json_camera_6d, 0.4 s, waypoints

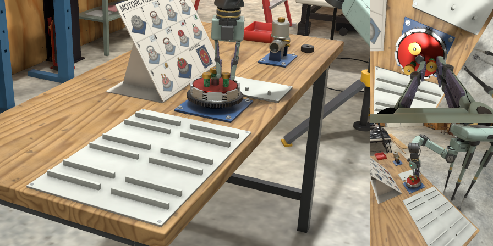R 112 -141 1638, -2 91 41, 99 6 -10, 24. Base. Camera 626, 2 -92 -40
{"arm": {"position": [0.112, -0.141, 1.638], "rotation": [0.111, -0.402, 0.909, 0.994, 0.059, -0.095], "gripper": 0.024}, "base": [0.000, 0.000, 0.000]}

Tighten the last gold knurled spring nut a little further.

{"arm": {"position": [0.111, -0.142, 1.638], "rotation": [0.733, -0.258, 0.629, 0.680, 0.303, -0.668], "gripper": 0.000}, "base": [0.000, 0.000, 0.001]}
